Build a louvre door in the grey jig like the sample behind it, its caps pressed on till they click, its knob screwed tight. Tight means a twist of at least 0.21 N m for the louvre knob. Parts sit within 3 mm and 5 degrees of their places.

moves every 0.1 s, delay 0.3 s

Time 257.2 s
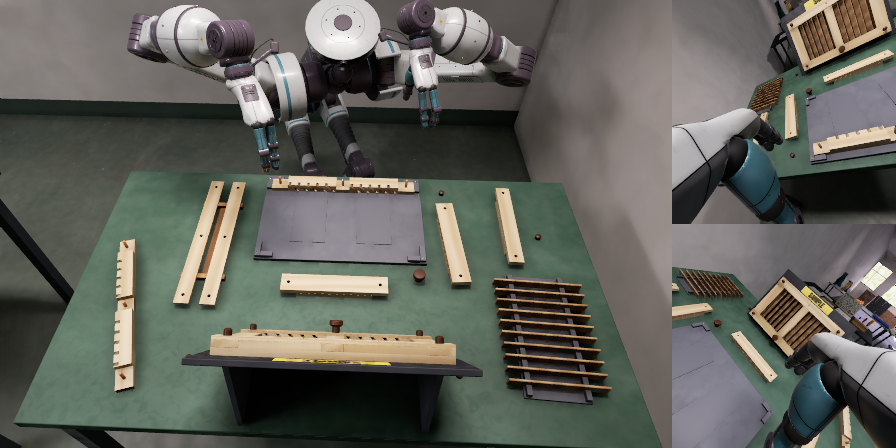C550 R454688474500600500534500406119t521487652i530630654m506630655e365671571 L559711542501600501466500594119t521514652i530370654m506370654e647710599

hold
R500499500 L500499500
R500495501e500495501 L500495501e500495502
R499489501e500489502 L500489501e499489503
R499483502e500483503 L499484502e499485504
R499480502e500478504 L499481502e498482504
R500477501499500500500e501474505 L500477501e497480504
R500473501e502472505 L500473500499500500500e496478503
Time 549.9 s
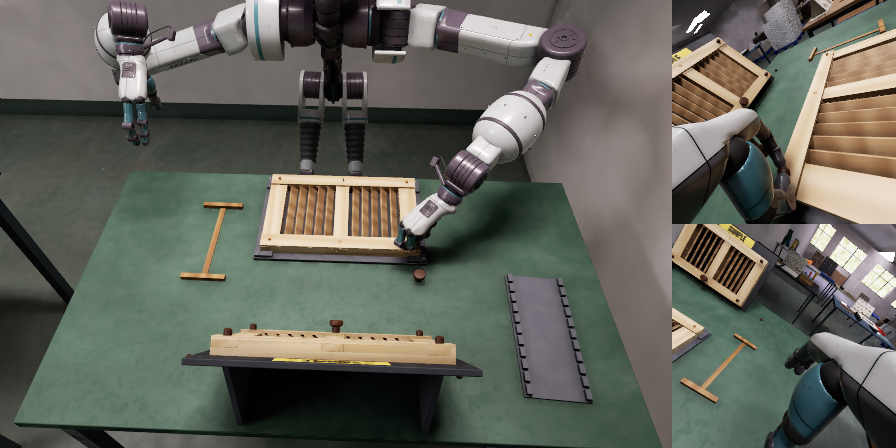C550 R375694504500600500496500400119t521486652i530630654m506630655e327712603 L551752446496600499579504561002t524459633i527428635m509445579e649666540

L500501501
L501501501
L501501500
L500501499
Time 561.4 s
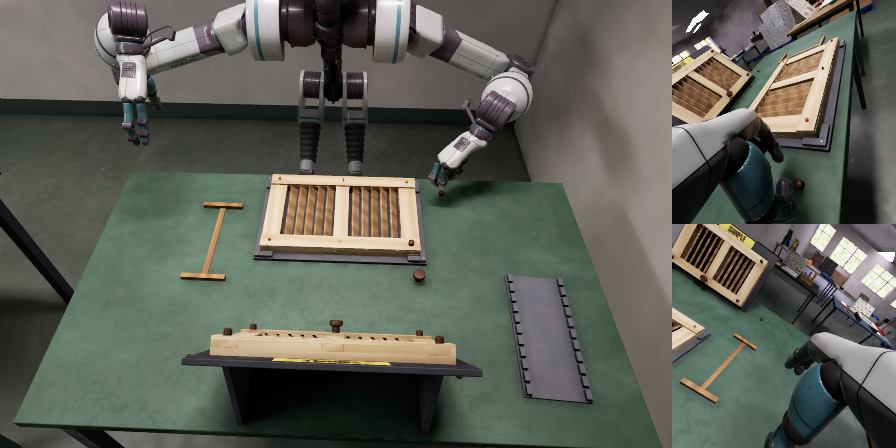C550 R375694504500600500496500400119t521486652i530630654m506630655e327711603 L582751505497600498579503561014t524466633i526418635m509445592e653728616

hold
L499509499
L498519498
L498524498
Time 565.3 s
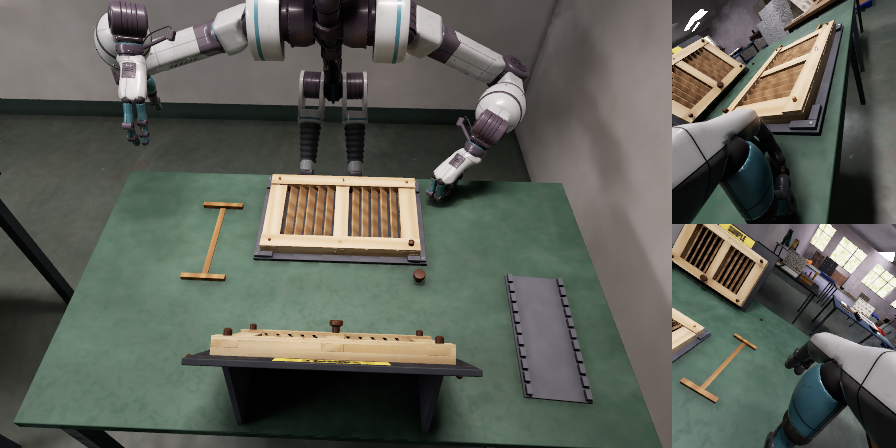C550 R375694504500600500496500400119t521486652i530630654m506630655e327711603 L581765504497600498579503561004t524461633i527427636m509445592e651732619

Lt501494497
Lt501493498i501507497m500500496
L500499500m500500496
L500492500m500500496
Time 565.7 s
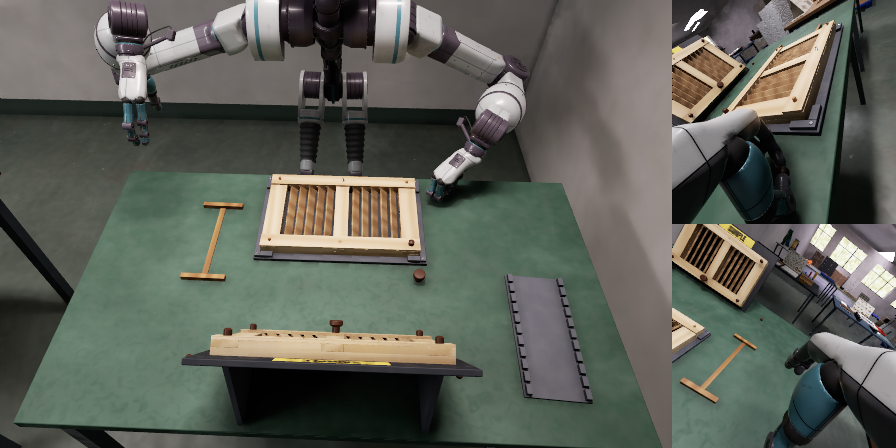C550 R375694504500600500496500400119t521486652i530630654m506630655e327711603 L581765504497600498579503561003t524460633i527428635m509445590e651732619

L500482500m500500496
L500467500500502500500
L499455500500505500500m500500496
L489447501500510500500
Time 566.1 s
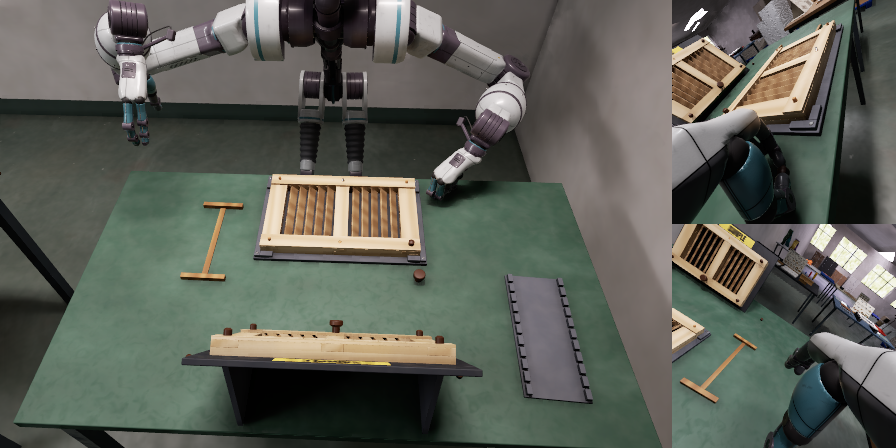C550 R375694504500600500496500400119t521486652i530630654m506630655e327711603 L581764504497600498579503561002t524459633i527428635m509446585e651732618

L477448501500515500500m500499497
L464464502501516500500
L455484503501514501500
L454497504501512501500
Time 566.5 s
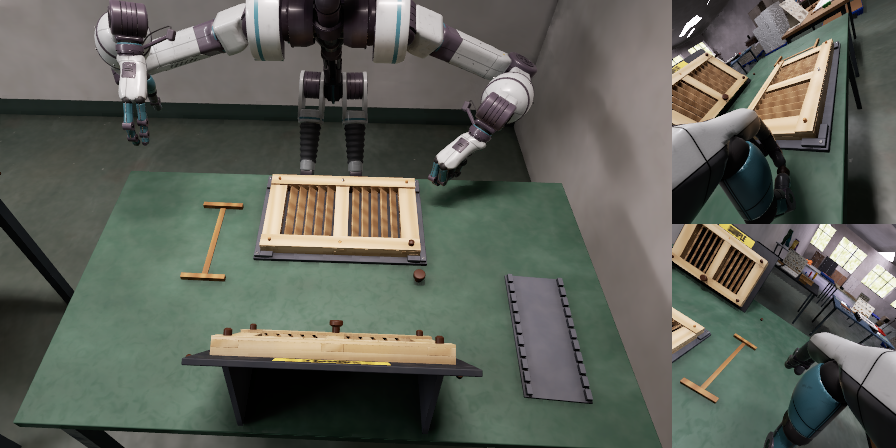C550 R375694504500600500496500400119t521486652i530630654m506630655e327711603 L580747505497600498583503556002t524459633i527428635m509446581e655725612

L464503503500509501500
L474507502500506501500e506464478
L480511502500504502500e502480485
L483512501500503502500e498504488
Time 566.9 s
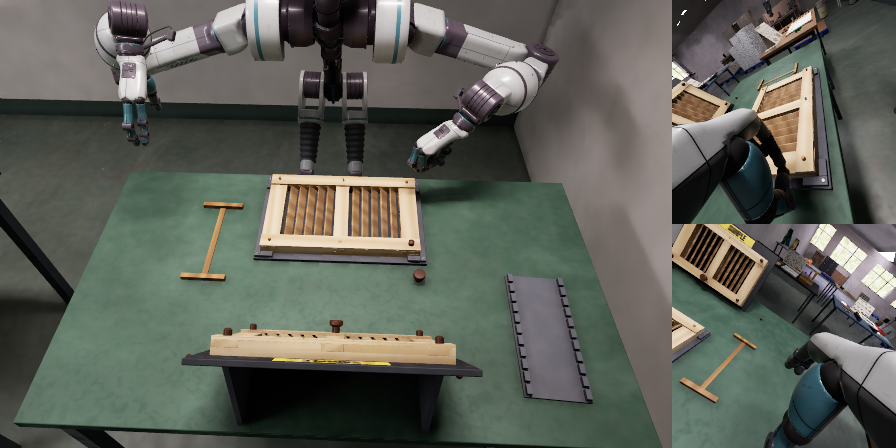C550 R375694504500600500496500400119t521486652i530630654m506630655e327711603 L563738505498600499592503538002t524459633i527428635m509445579e663705596

L486518501e495520493
L491522500500501501500
L496516500
L499507500
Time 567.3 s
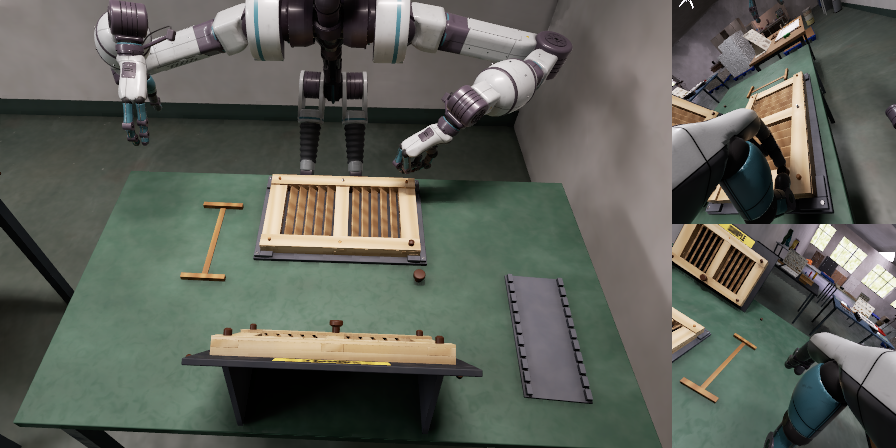C550 R375694504500600500496500400119t521486652i530630654m506630655e327711603 L555741506497600500595503532002t524459633i527428635m509445579e664696588

hold
hold
hold
L500501500
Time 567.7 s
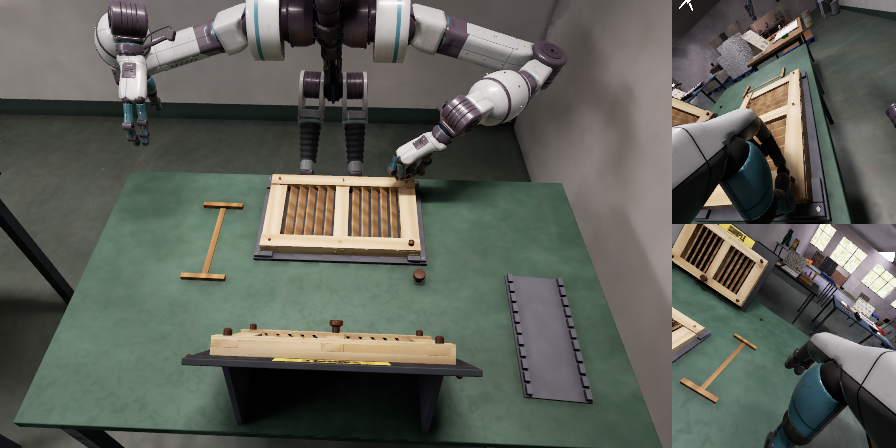C550 R375694504500600500496500400119t521486652i530630654m506630655e327711603 L552747506496600500595503531002t524459633i527428635m509445579e663702587

L500503500
L501505500
L501506500
L501506500
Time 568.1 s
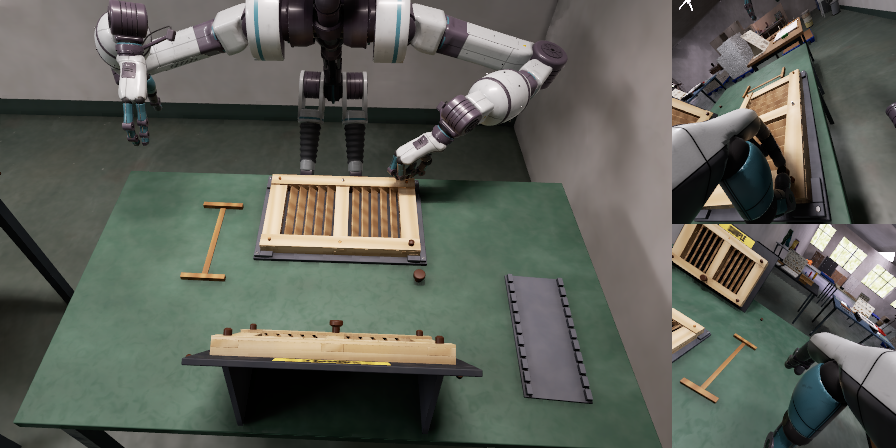C550 R375694504500600500496500400119t521486652i530630654m506630655e327711603 L552748506496600500595503531002t524459633i527428635m509445579e663702587

L500506500500500501500
L500506500
L500505500
L500504499
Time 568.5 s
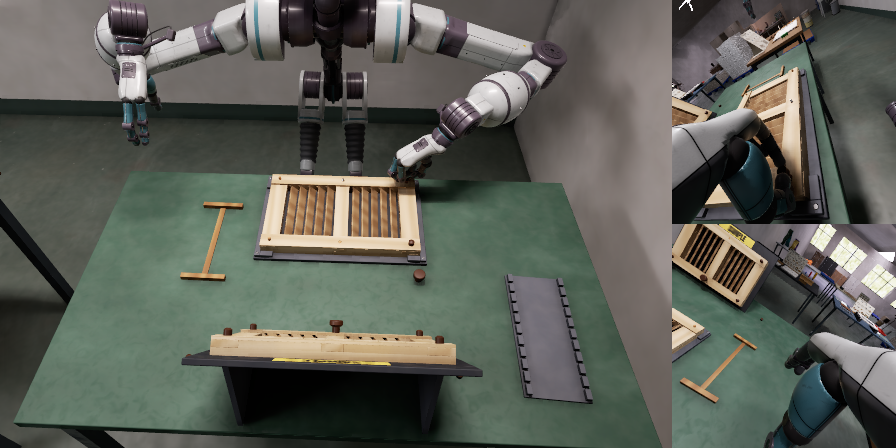C550 R375694504500600500496500400119t521486652i530630654m506630655e327711603 L553750506496600500595504531002t524459633i527428635m509445579e663702588

L500503499
hold
L499502500
L499501501
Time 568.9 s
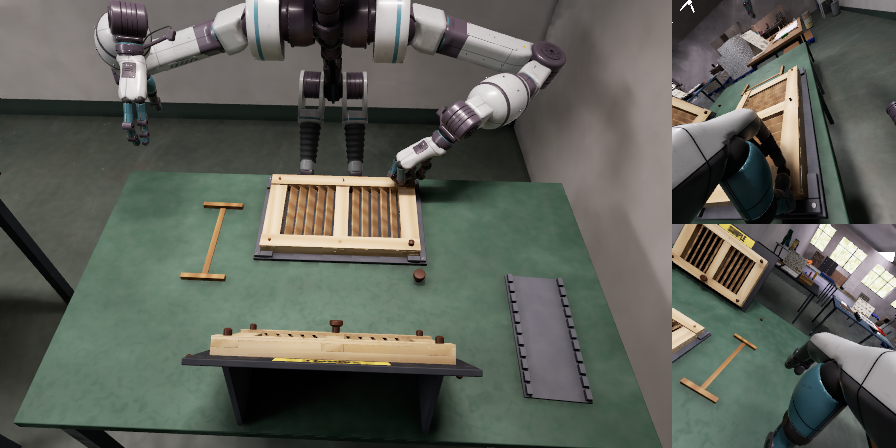C550 R375694504500600500496500400119t521486652i530630654m506630655e327711603 L553752506495600500595504531002t524459633i527428635m509445579e663703588

L500501502
L501501501
L501501500
L501501499
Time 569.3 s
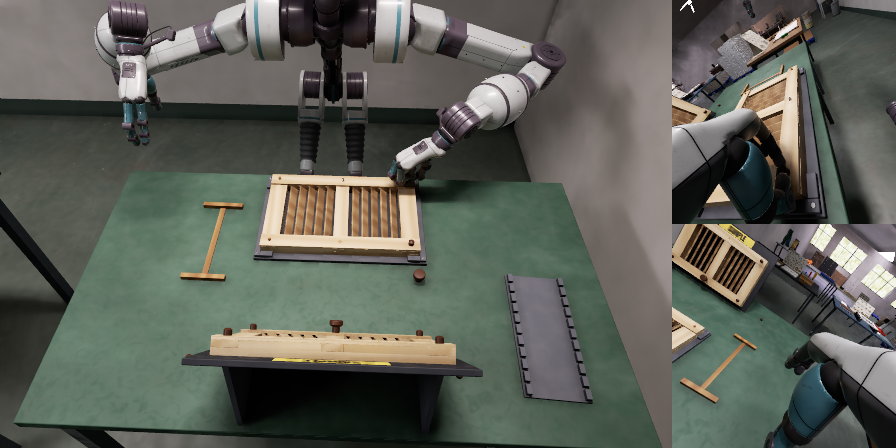C550 R375694504500600500496500400119t521486652i530630654m506630655e327711603 L552752506496600500595504531002t524459633i527429635m509445579e662704588

L500502499
hold
hold
hold
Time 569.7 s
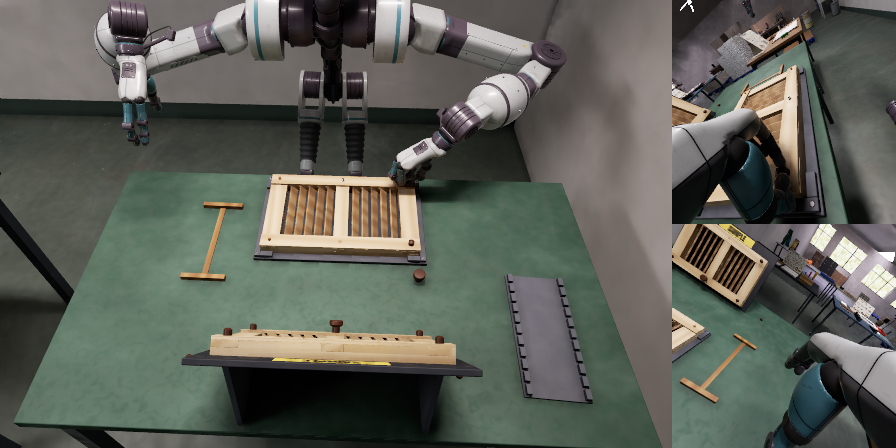C550 R375694504500600500496500400119t521486652i530630654m506630655e327711603 L553753506496600500595504531002t524459633i527429635m509445579e663703589

hold
hold
hold
hold
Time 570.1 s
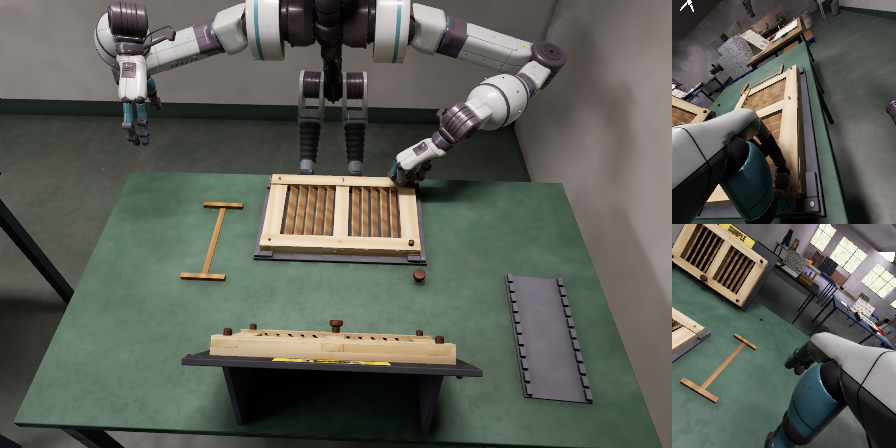C550 R375694504500600500496500400119t521486652i530630654m506630655e327711603 L553753506496600500595504531002t524459633i527429635m509445579e663703589

L500501500t503489495i502509496
Lt503484492i503514493
L500503500t503483492i503514492
L500504500i502516492
L500506500t503483492
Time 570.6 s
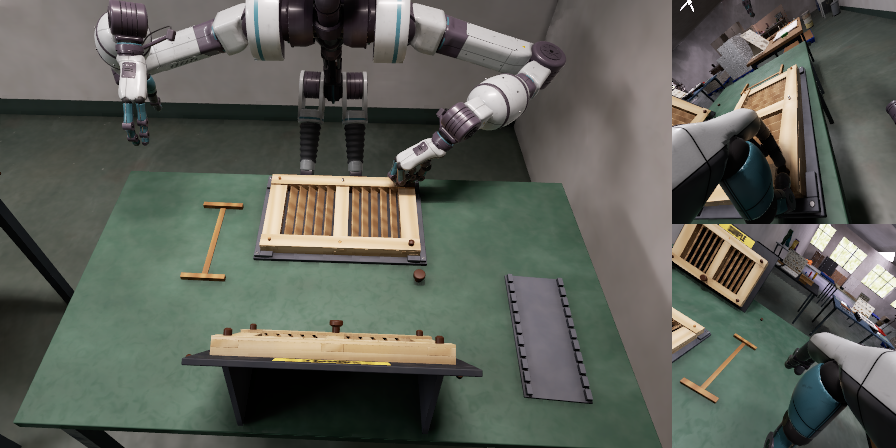C550 R375694504500600500496500400119t521486652i530630654m506630655e327711603 L553753506496600500595504531002t525459633i527429635m509445579e663703589

L500508499
L500509499
L500500499
Lt502483493i503516492m500499499
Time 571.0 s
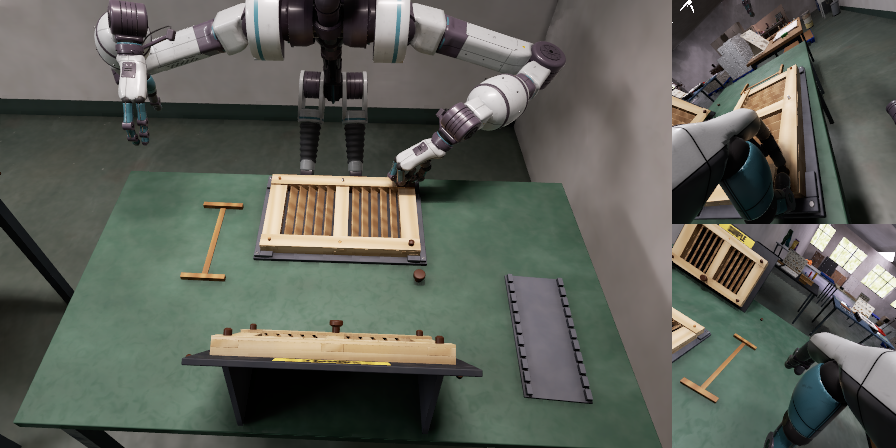C550 R375694504500600500496500400119t521486652i530630654m506630655e327711603 L553753506495600499595504531002t524459632i527429635m509445579e662704589

hold
hold
hold
hold
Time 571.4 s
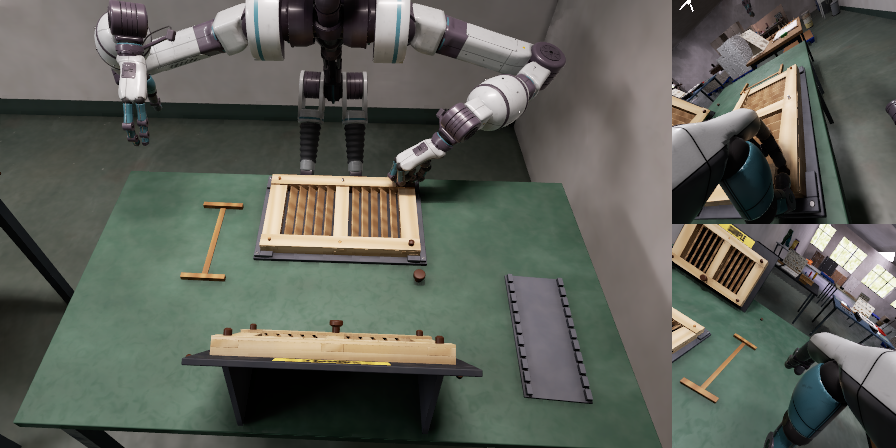C550 R375694504500600500496500400119t521486652i530630654m506630655e327711603 L553753506496600500595504531002t524459633i528429635m509444579e662704589

Lt502485493i502513492
Lt501494497i501506497
Lt500501500i500501500
Li500499500
Lt500501500
Li500499500
Lt500502500i500498500
L500501500t500506500i499492500m500501503
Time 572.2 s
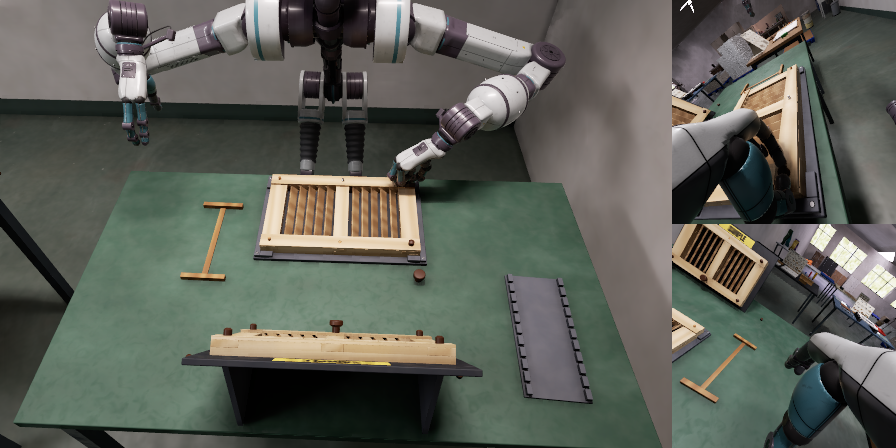C550 R375694504500600500496500400119t521486652i530630654m506630655e327711603 L553753506496600500595504531005t524461633i528428635m509444578e662704589

Lt500510502i498488500m500502508
Lt500509502i498491500m500502509
L500500500t500507501m500501509
L500492500i499500500m500500507
L500482500i500501500
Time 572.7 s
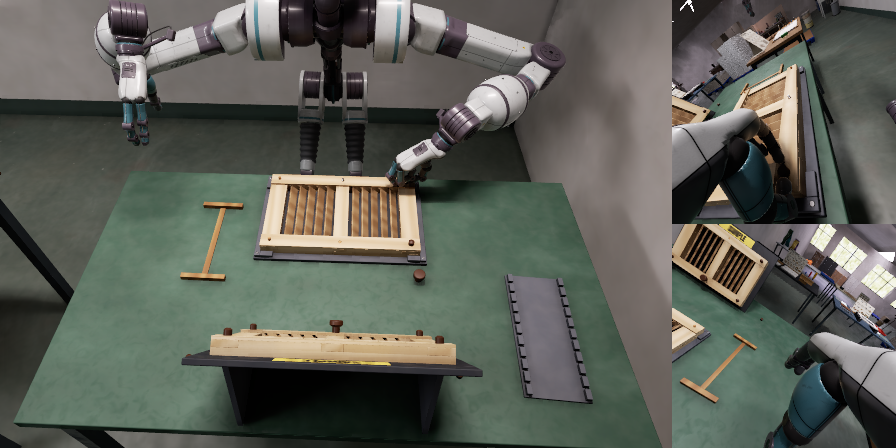C550 R375694504500600500496500400119t521486652i530630654m506630655e327711603 L553753506496600500595504531015t524467633i527418635m509446584e662704589

L497469497t500498500
L491462494500499500500t500495500i500501500
L484470488500497500500t500494499m500500501e486533474
L478484483500497500500e479546466
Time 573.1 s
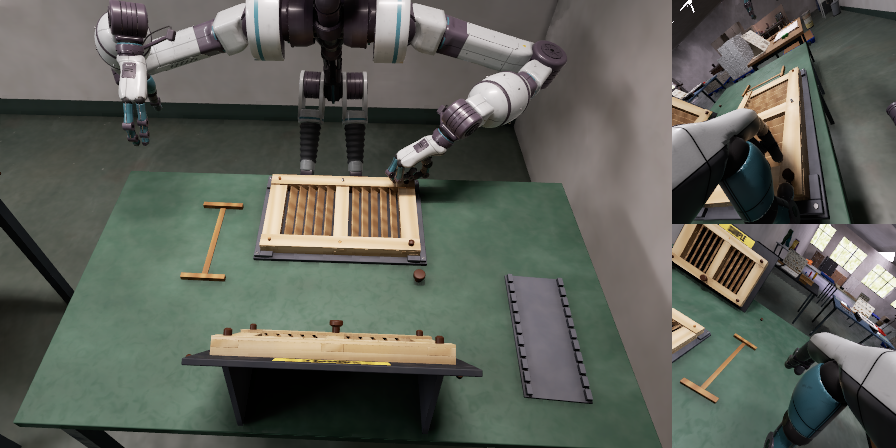C550 R375694504500600500496500400119t521486652i530630654m506630655e327711603 L553749506496600500595504531021t524472634i526417635m509446592e663702588

L474496480500497500500e474547461
L472498478500497500500t500499500
L464498472500496500500
L454499465500495500500
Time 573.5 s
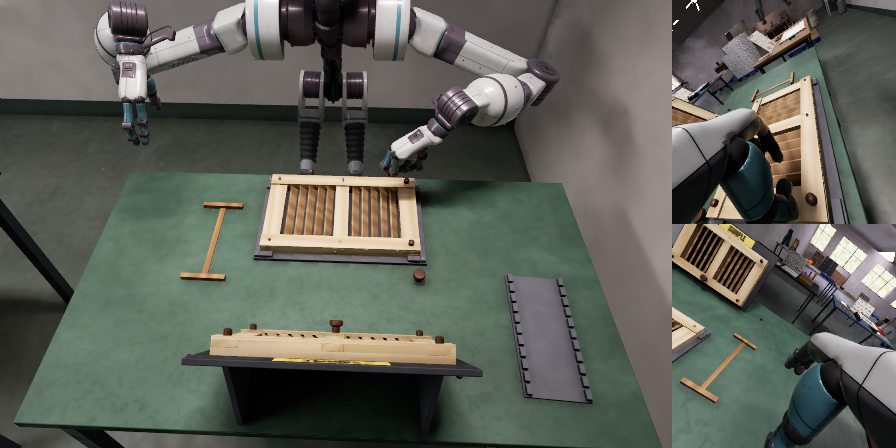C550 R375694504500600500496500400119t521486652i530630654m506630655e327711603 L546739501496600499594504534014t524466633i526418635m509446593e658712579

L447500460499494500500
L447500458499493500500
L448500459499492500500
L448500459499492500500
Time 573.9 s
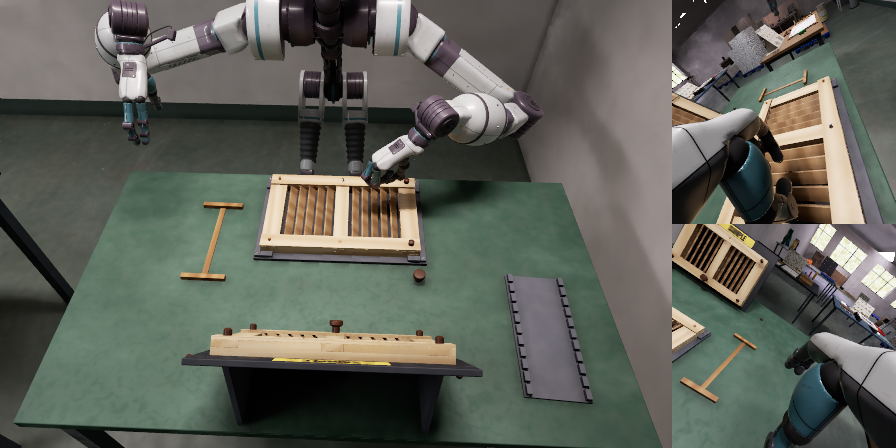C550 R375693504500600500496500400119t521486652i530630654m506630655e327711603 L530738488496600500592504540014t524466633i526418635m509446593e645729558

L447500459499492500500
L447500459499491500500
L447500459498491501500
L448501459498491501500
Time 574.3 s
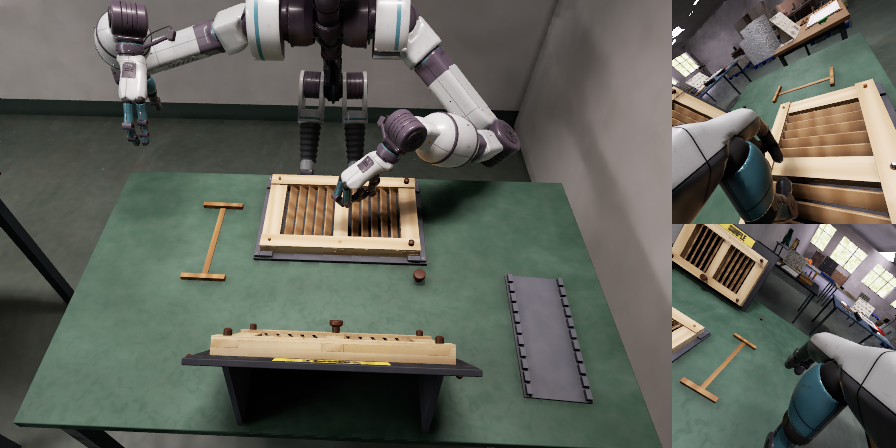C550 R375694504500600500496500400119t521486652i530630654m506630655e327711603 L510738471497600499587503549014t524466633i526418635m509446593e623738535

L448501459498491501500
L448501459499491500500
L448501459499491500500
L448501459498491500500
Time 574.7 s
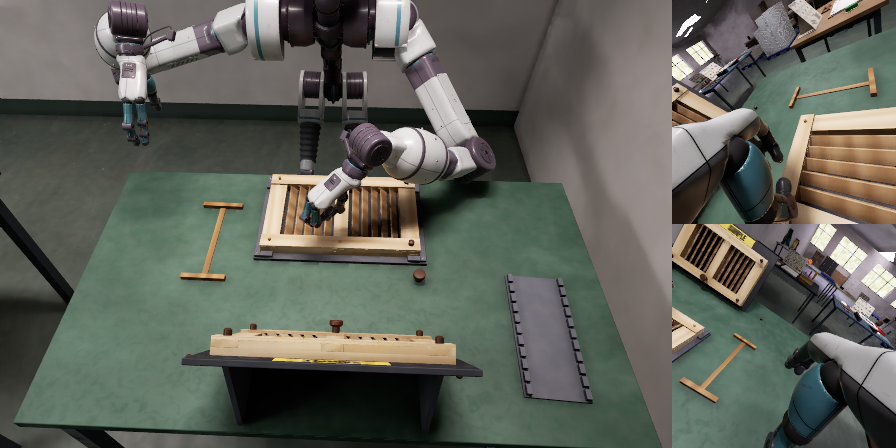C550 R375694504500600500496500400119t521486652i530630654m506630655e327711603 L489738454497600499581503559014t524466633i526418635m509446593e601740518

L448501459498491501500
L448501459498491501500
L448501458498491500500
L448502458498491500500
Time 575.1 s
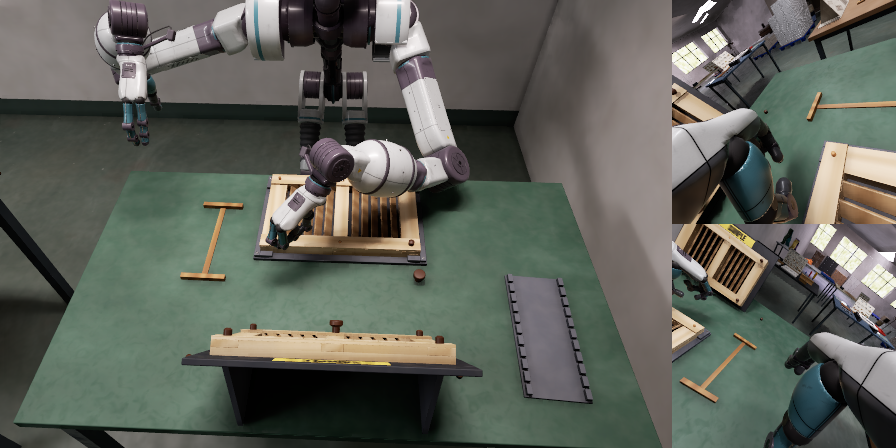C550 R375694504500600500496500400119t521486652i530630654m506630655e327711603 L468738437498600499573502569014t524466633i526418635m509446593e579738505

L448501458498492501500
L448502459499493501500
L448502459499493501500
L448502460498494500500e450460488
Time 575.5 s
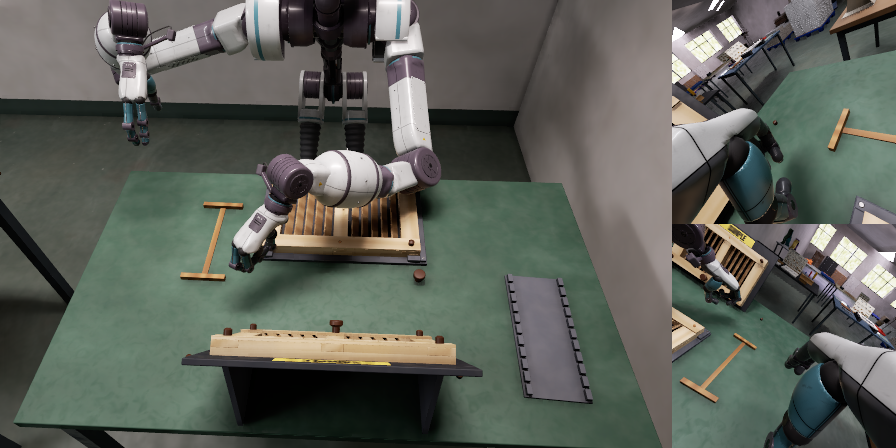C550 R375694504500600500496500400119t521486652i530630654m506630655e327711603 L447738420499600498564502577014t524466633i526418635m509446593e556732497

L452502463498495500500e460448486
L459500465498495501500e466444488
L472501474e473461494
L483501483498498502500e483477498
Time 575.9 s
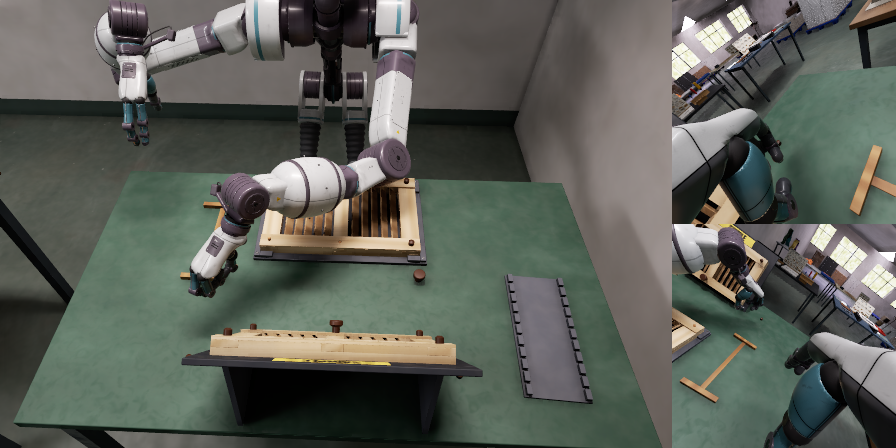C550 R375694504500600500496500400119t521486652i530630654m506630655e327711603 L425738404500600498557501582014t524466633i526418635m509446593e532719491

L490502489e489487500
L491501491e489489501
L494501494499499501500e492493500
L498501497
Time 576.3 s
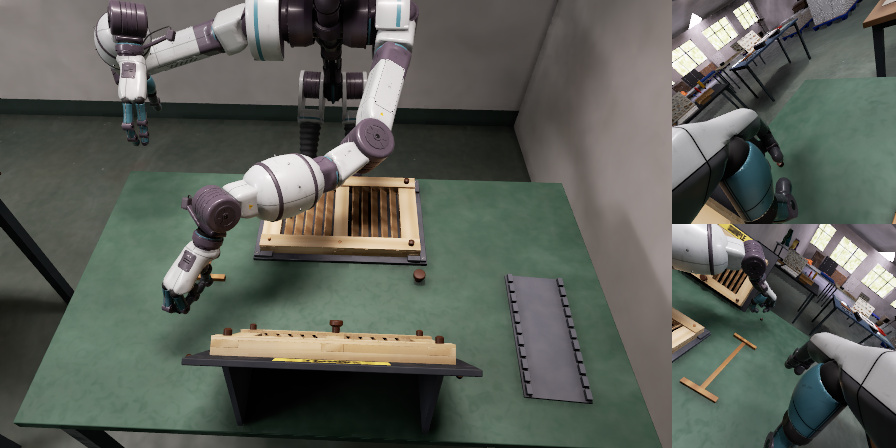C550 R375694504500600500496500400119t521486652i530630654m506630655e327711603 L415738394499600498554502584014t524466633i526418635m509446593e519701488

hold
hold
hold
B504500500
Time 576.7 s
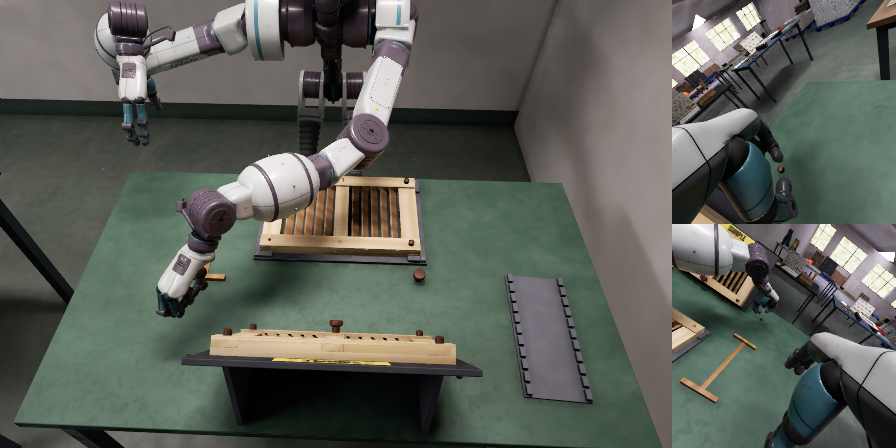C550 R375694504500600500496500400119t521486652i530630654m506630655e327711603 L413738392499600497553503585014t524466633i526418635m509446593e516697488

B515500500
B531500500
B545500500
B550500500
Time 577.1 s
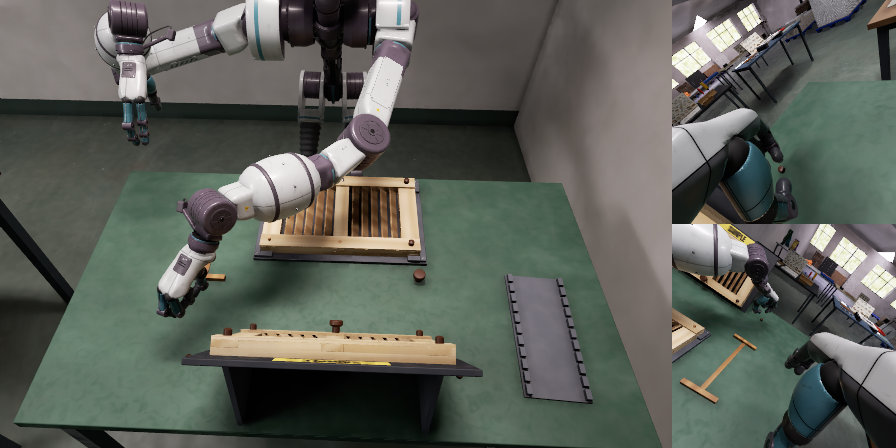C550 R375693504500600500496500400119t521486652i530630654m506630655e327711602 L413738392499600496553504585014t524466633i526418635m509446593e516698488

B544501500
B529501500
hold
hold
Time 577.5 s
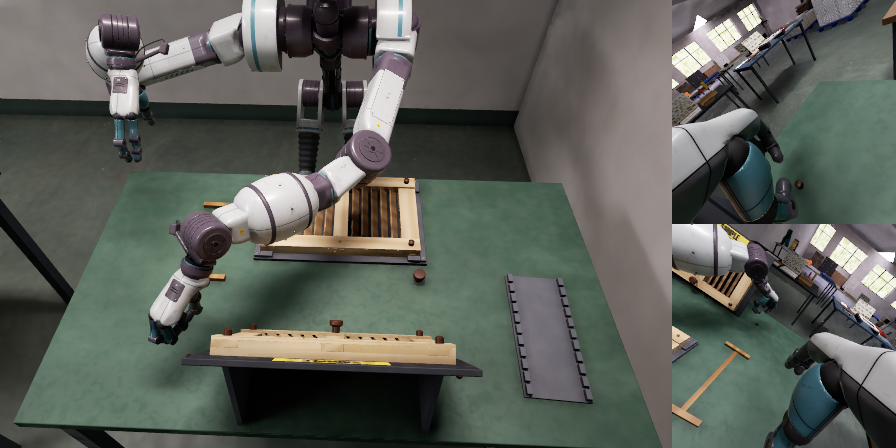C550 R374694485500600500496500400119t521486652i530630654m506630655e326712587 L412739373499600497553503585014t524466633i526418635m509446593e516698472

hold
hold
hold
hold
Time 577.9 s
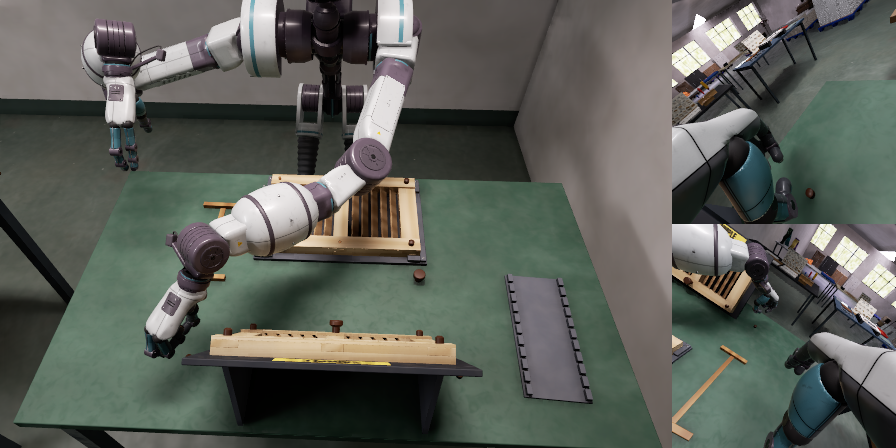C550 R374693481500600500496500400119t521486652i530630654m506630655e326711579 L412738370498600497553504585014t524466633i526418635m509446593e516698465

hold
hold
hold
hold
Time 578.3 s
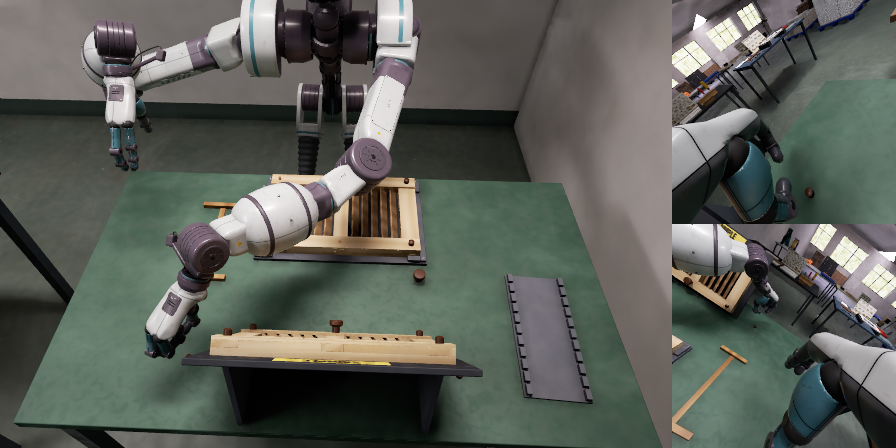C550 R374694480500600500496500400119t521486652i530630654m506630655e326712580 L412739369499600497553504585014t524466633i526418635m509446593e516698465

L500510499e502499499
L500520499e503499499
L501529499e504500499
L501532498e502498499
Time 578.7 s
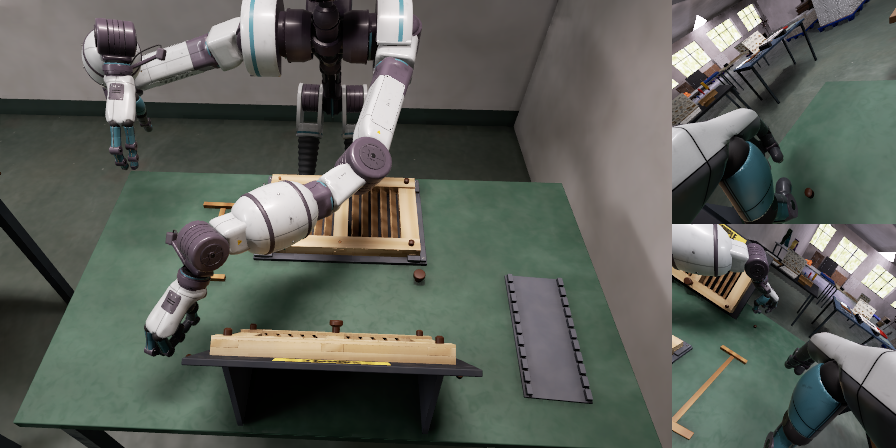C550 R374694481500600500496500400119t521486652i530630654m506630655e326711580 L412738369498600497553504585014t524466633i526418635m509446593e516698465

L501530498e501496498
L500522498e500496499
L501511499e500497498
L500503500e501500500
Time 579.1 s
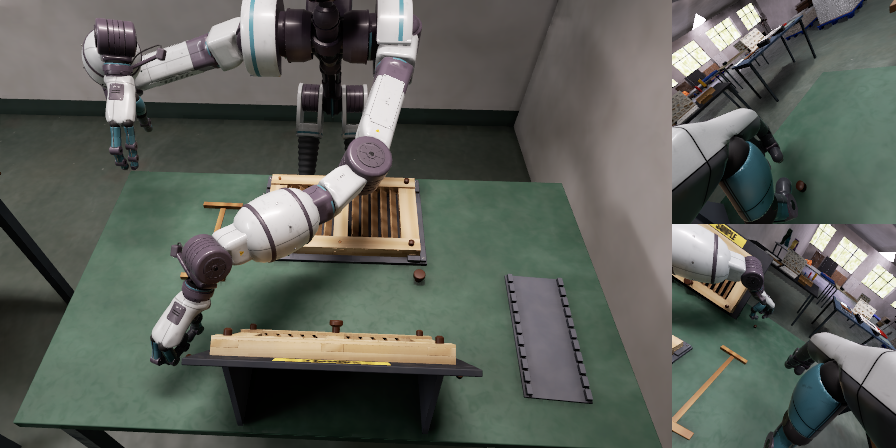C550 R374694481500600500496500400119t521486652i530630654m506630655e326711580 L412750369499600497553503585014t524466633i526418635m509446593e517697465

hold
L500501501
hold
L500505500
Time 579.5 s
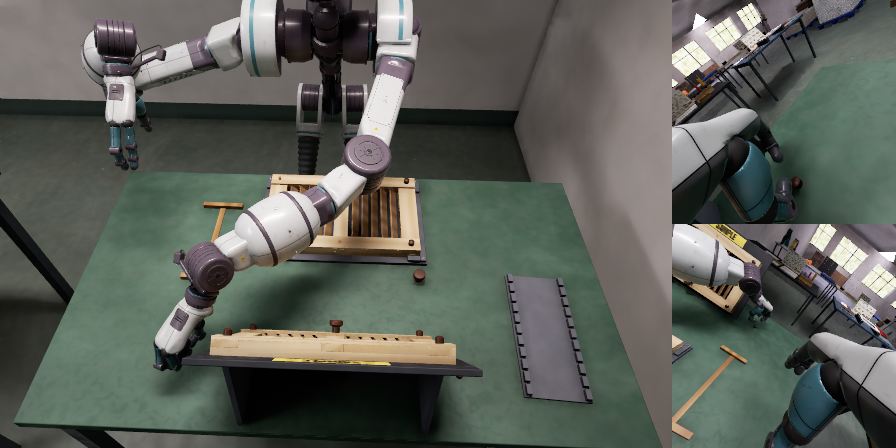C550 R374694481500600500496500400119t521486652i530630654m506630655e326711580 L412754369499600496553504585014t524466633i526418635m509446593e517696465

L500514500e498499500
L500521500e497499500
L500521499
L500517500
L500509500
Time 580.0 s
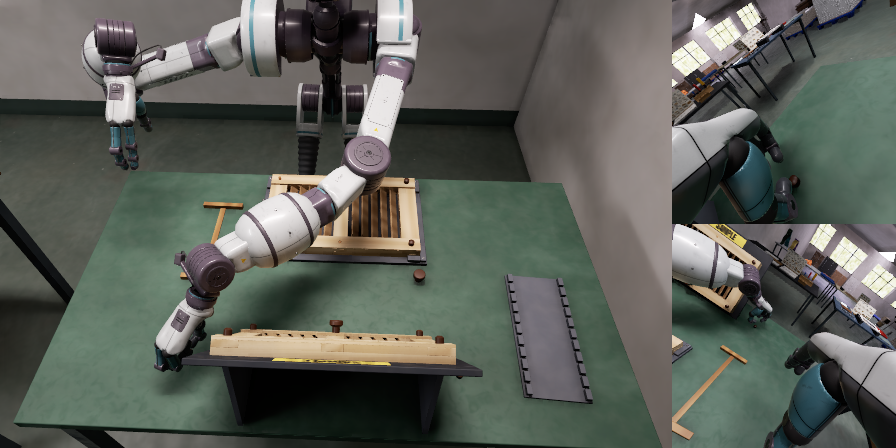C550 R374694481500600500496500400119t521486652i530630654m506630655e326711580 L412757369499600497553503585014t524466633i526418635m509446593e517697465

hold
hold
hold
hold
